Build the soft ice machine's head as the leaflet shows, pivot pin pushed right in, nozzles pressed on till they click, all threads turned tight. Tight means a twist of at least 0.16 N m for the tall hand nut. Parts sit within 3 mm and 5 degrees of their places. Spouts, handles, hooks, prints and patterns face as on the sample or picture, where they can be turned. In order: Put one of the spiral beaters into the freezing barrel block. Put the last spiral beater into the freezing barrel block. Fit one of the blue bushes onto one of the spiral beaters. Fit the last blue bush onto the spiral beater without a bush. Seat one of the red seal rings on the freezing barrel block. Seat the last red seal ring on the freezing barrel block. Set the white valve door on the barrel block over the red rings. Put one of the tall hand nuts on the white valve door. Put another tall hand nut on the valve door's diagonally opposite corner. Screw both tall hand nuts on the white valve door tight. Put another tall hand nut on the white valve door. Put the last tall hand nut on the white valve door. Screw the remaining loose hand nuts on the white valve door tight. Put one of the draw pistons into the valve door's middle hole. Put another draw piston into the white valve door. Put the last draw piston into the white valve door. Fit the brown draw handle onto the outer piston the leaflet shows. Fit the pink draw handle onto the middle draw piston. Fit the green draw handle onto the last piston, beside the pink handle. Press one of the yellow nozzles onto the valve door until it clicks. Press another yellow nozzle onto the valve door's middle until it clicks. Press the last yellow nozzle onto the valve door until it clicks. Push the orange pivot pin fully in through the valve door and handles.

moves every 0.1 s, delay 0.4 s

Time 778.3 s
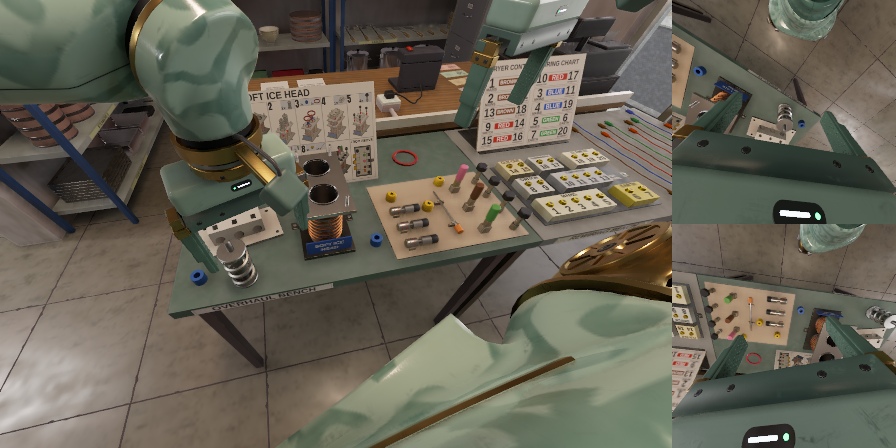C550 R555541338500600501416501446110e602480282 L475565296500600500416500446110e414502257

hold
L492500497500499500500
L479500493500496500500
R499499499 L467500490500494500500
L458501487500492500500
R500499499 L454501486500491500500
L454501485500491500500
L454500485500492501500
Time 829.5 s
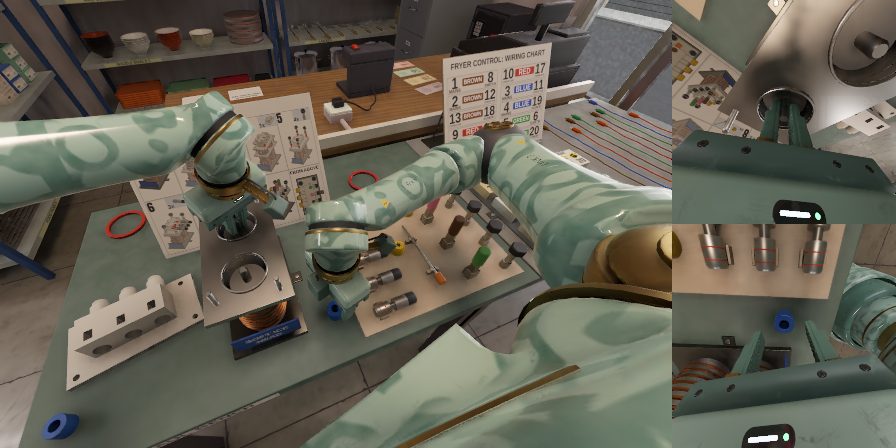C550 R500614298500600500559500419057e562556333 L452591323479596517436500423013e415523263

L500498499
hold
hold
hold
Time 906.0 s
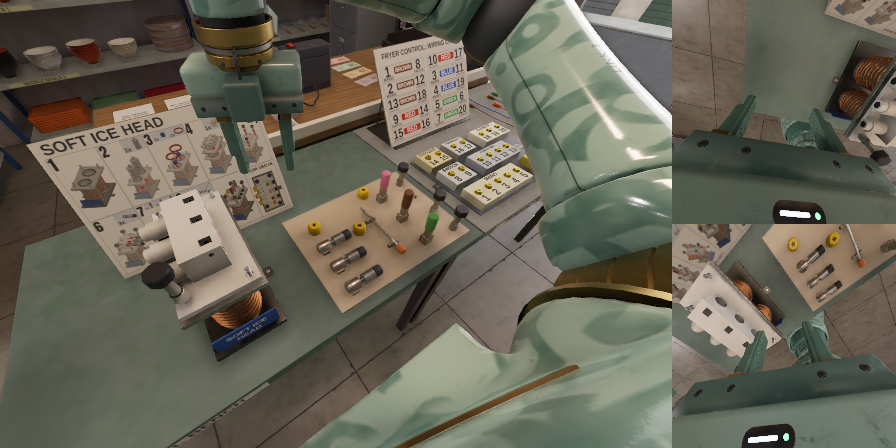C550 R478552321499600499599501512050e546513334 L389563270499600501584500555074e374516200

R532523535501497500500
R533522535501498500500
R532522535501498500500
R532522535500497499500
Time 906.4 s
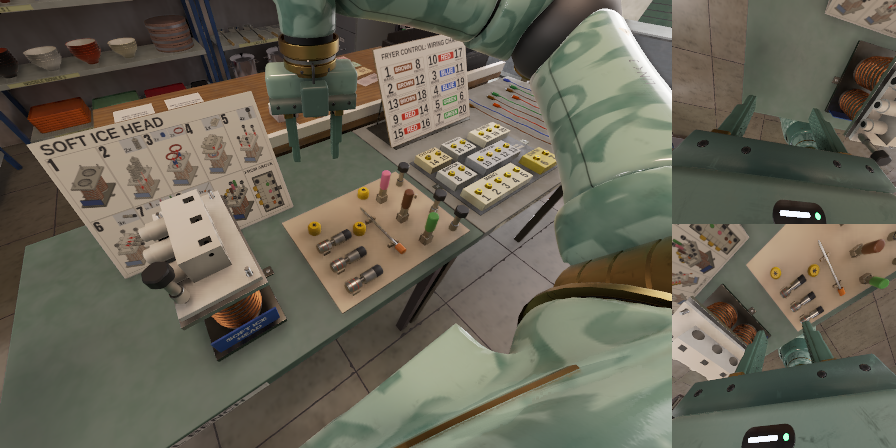C550 R493560338499600499599501516050e563517334 L389563270499600501584500555074e374516200

R532522536500497499500
R532522536501498500500
R532522535501498500500
R532522535501497500500
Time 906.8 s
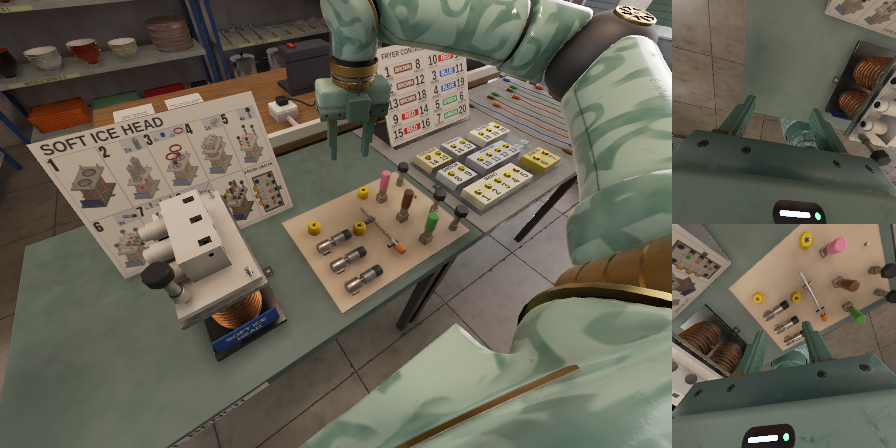C550 R510572356500600499598501521050e577524332 L389563270499600501584500555074e373516200

R532522536501497500500
R532522536501498500500
R531522535500498500500
R532523536500497500500
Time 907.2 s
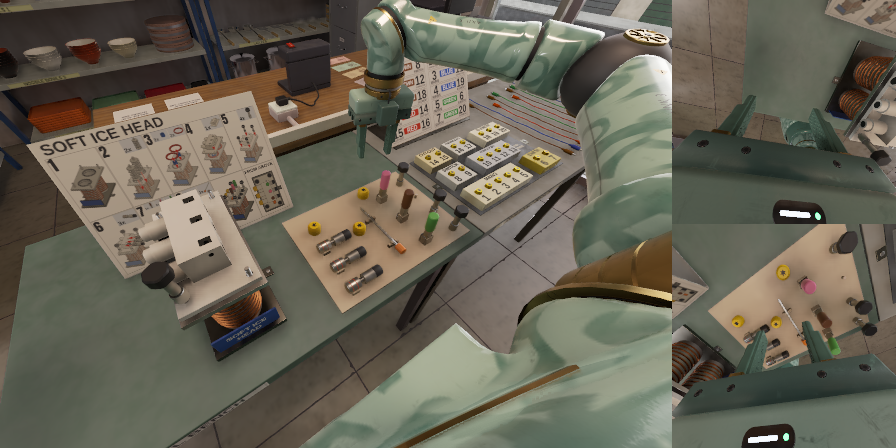C550 R523581370500600499597500524050e582527330 L389563270499600501584500555074e373516200

R530521535501497500500
R523516527
R515511518501499500500
R507505510
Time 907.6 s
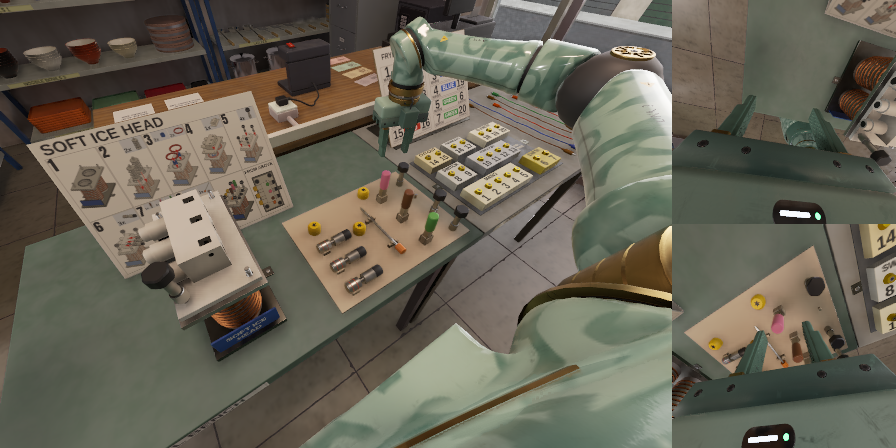C550 R540593388500600499596500529050e583532330 L389563270499600501584500555074e374516200

hold
R500499500
hold
R500501499
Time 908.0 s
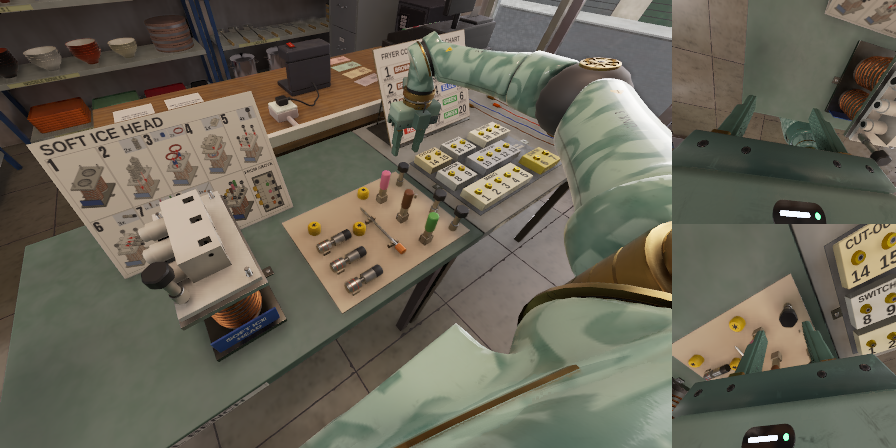C550 R547598396500600499595500531050e579535332 L389563270499600501584500555074e373516200

R501510499
R503521498
R504526498501500500500
R503525498
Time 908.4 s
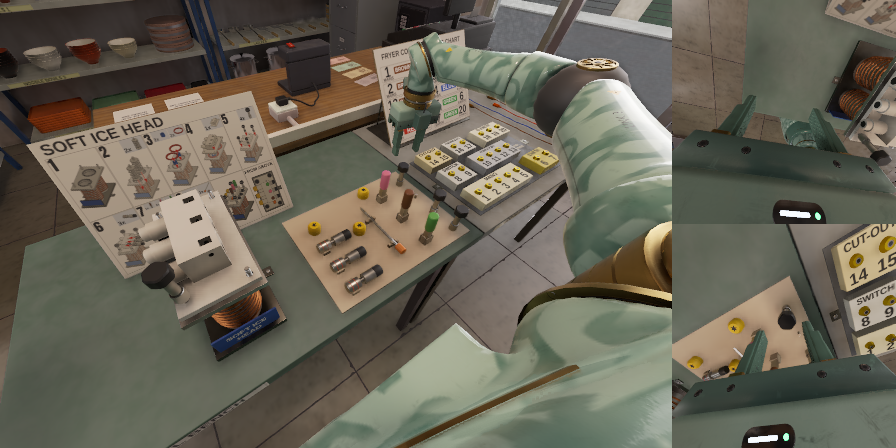C550 R548598396500600500595500531050e579535332 L389563270499600501584500555074e374516200

R501519498
R500512499
R500506500
hold
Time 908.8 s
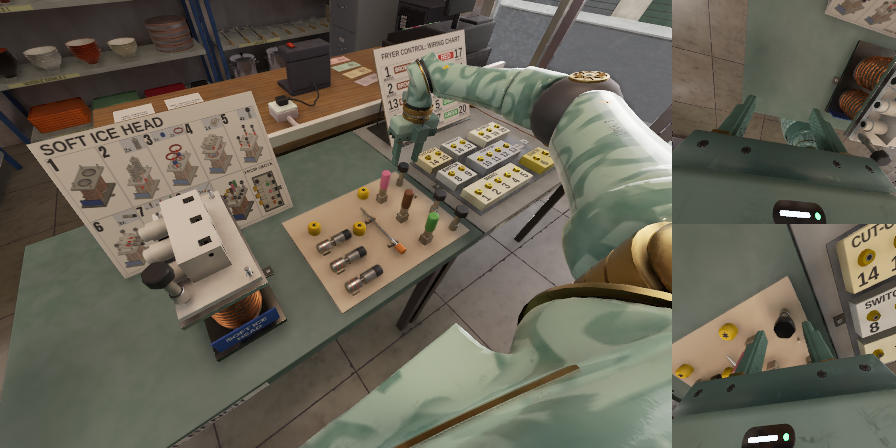C550 R549609396500600500595500531050e579540332 L389563270499600501584500555074e373516200

hold
R500499499500500500460
R500499500500500500460
R500500500500500500462
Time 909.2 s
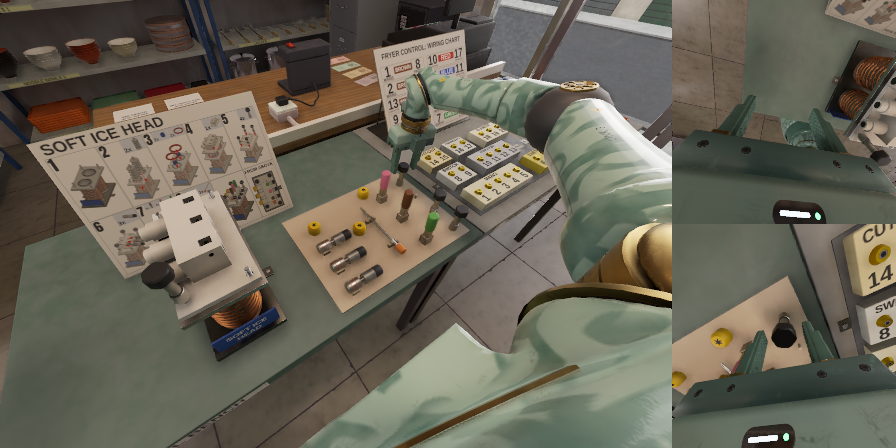C550 R549612396500600501595500531050e579541332 L389563270499600501584500555074e374516200

hold
hold
hold
R501488499 L512499503500505500471
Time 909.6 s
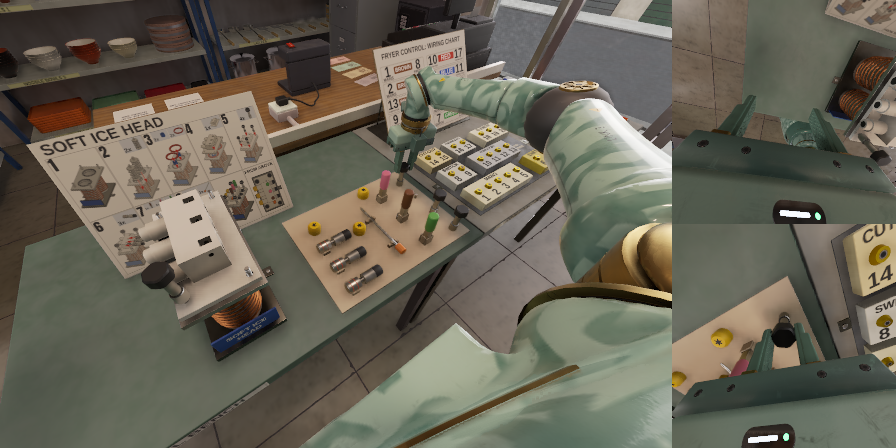C550 R549612396500600501595500531029e579541332 L389563270499600501584500555074e374516200

R499475498 L525498506500510500500
R490465494 L535496508500514500500
R481460489 L541496509499516500500
R477457487 L543496510499517500500
R476458486 L543496510500517500500
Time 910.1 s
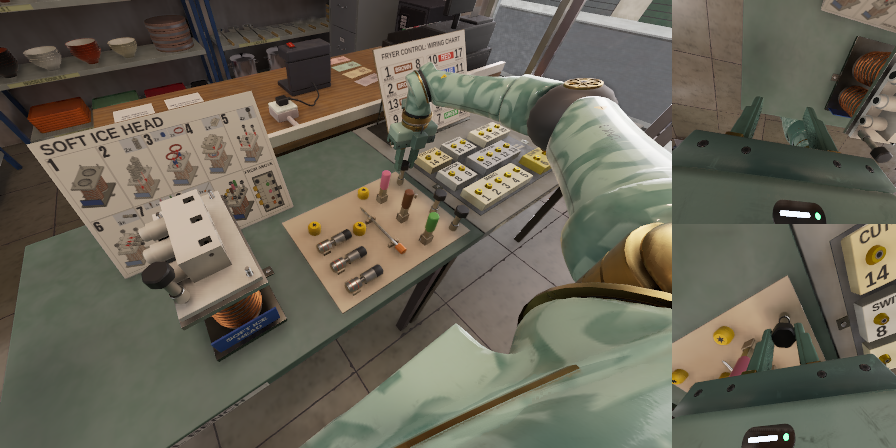C550 R549607395500600501595500531029e580539331 L394563272499600501587500548045e374516202

R476458485 L543496510500516499500
R476457486 L544496511500516499500
R476457486 L546496511500516500500
R476457486 L546497511500516500500
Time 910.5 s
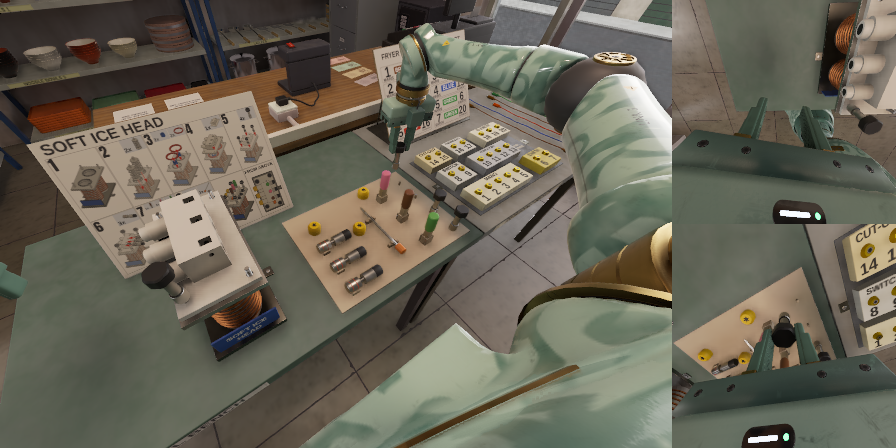C550 R540591391500600501595500531029e581533331 L410561276499600501596501528045e376513211

R476458485 L539497509500516499500
R474460484 L531498507500516499500
R469465482500500499500 L524499506500513499500
R465472480 L519499505500509499500
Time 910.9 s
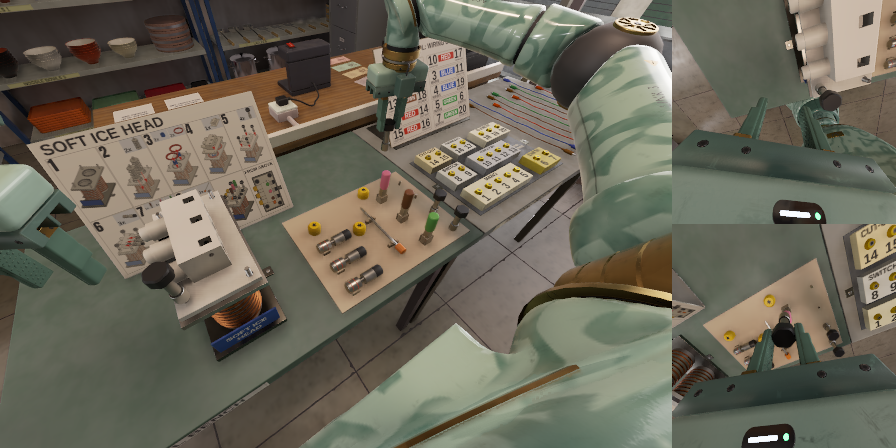C550 R528570384500600501595500531029e577523332 L433560282499600500600501500045e384510229

R461481478 L511499502
R458490476 L503500500500501500500
R457498475
R457504475
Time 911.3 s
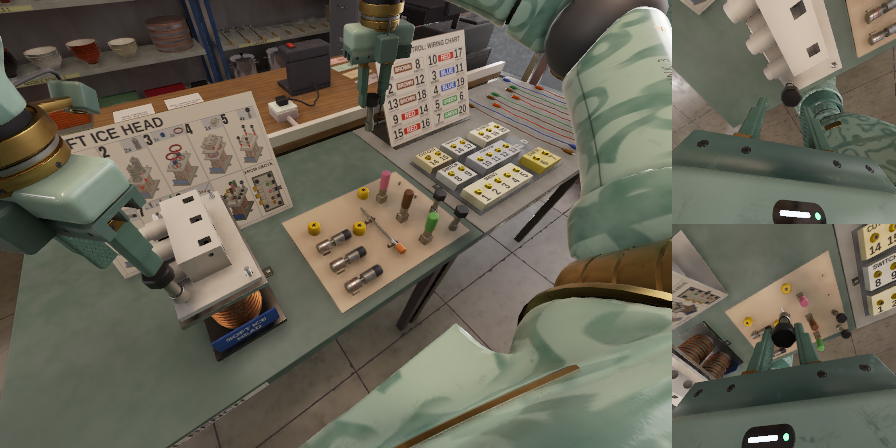C550 R514555377500600501595499531029e569515332 L445559285500600500598500480045e390508237

R457506475
R457506475
R457506475
R457506475
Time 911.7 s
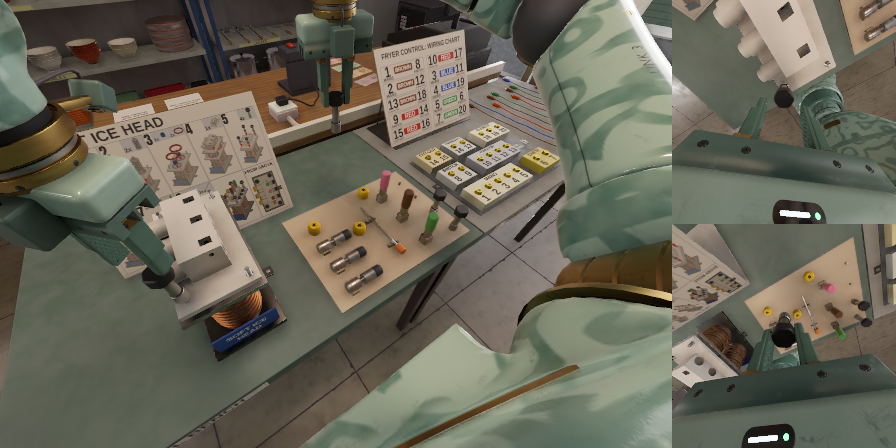C550 R498553368501600501595499531029e561513334 L445559285500600500598500479045e391508238

R457506475
R457506476
R457506475
R457505475500500501500
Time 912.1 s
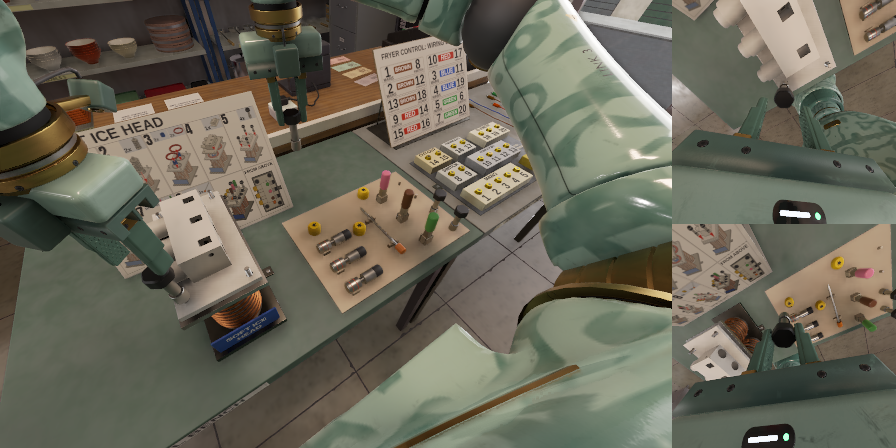C550 R478556357501600500595499531029e547514334 L445559285500600500598500479045e391508238

R457505475
R459506476
R468504481
R478502487
